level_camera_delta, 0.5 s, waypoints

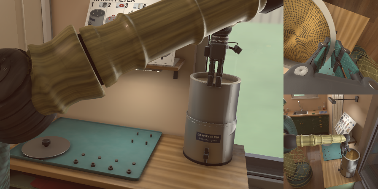R 286 276 1087, -1 100 1, -28 1 -96, 13. Base. Camera 631, 1 30 96, 100 -3 0

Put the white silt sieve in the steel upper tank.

R499501498497500501515 B500500500
